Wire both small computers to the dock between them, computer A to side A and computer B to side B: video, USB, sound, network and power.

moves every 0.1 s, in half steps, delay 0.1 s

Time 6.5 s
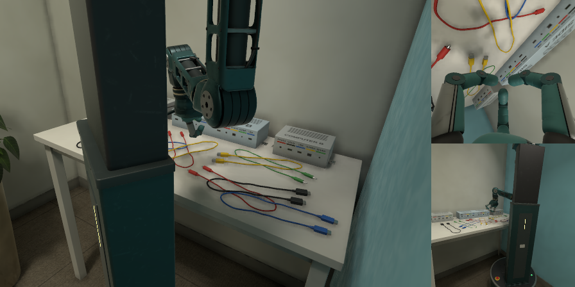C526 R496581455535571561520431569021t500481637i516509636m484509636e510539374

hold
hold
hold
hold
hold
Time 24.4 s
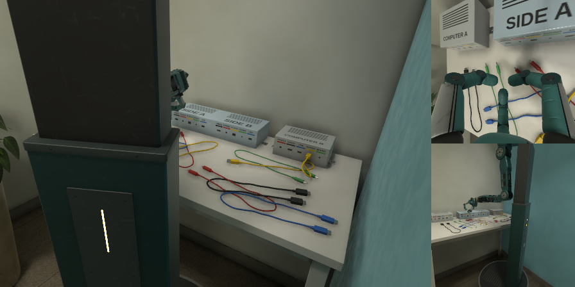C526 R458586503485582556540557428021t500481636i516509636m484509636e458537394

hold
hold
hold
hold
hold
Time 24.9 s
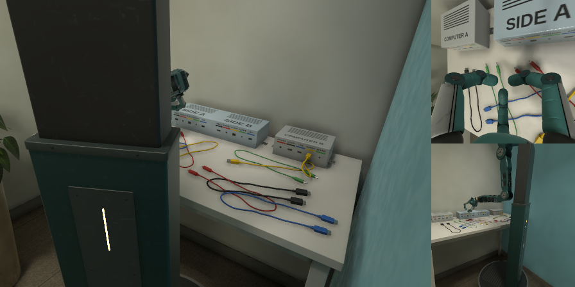C526 R459586502485581556540557429021t500481636i516509636m484509636e458537395

hold
R500498498
hold
hold
R520506486500496500500 B500500500
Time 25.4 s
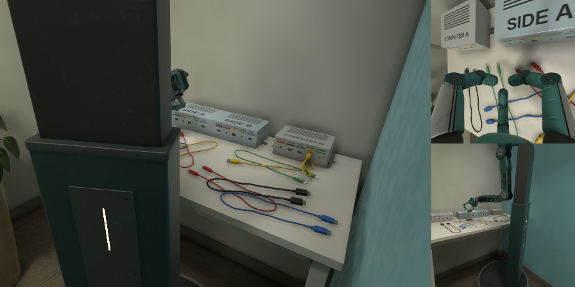C526 R459586502485581556541557429021t500481636i516509636m484509636e458537395

R541510472498488498500
R552510464495474495500
R552508464492460491500
R556510463490446488500
R558510463489438484500
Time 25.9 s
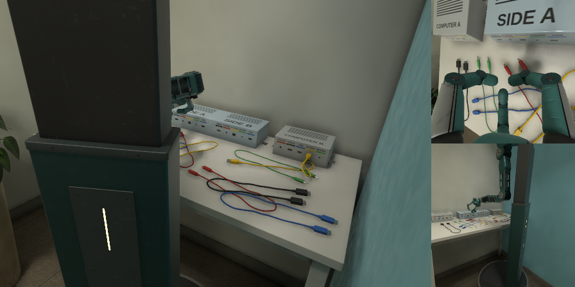C526 R467587496478583551554554435021t500481636i516509636m484509636e456538399

R558510463490430481500
R556508461492428479500
R555506459498436470500
R555506457509446460500
R549508458517456450500
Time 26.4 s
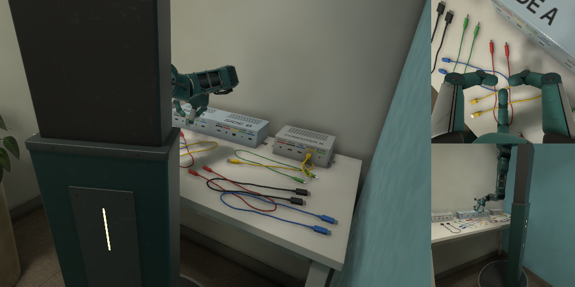C526 R482590485471590531589537475021t500481636i516509636m484509636e468538415

R546508461523462441500
R538508464523462439500
R535506469519456441500
R534506473514450444500
R532506476508444448500
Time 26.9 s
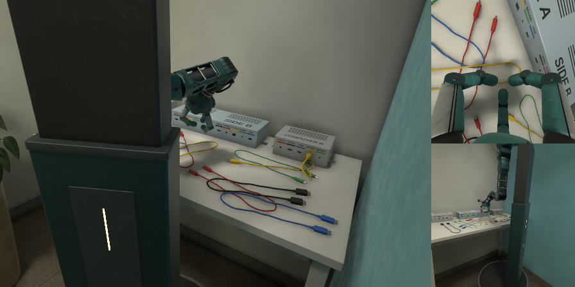C526 R494592475503590543599490514021t500481636i516509636m484509636e462539408

R530504478503440451500
R528504478498438456500
R528504478492436459500
R530506478489434463500
R532504478484432468500
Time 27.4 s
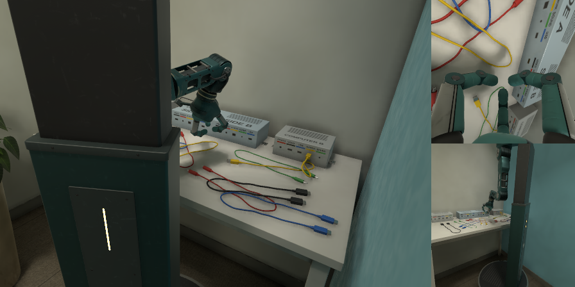C526 R502593469515585550566454559021t500481636i516509636m484509636e458539405

R534504477481432473500
R536504475478430480500
R540506474473430487500
R545508471469430498500
R551512468467434508500
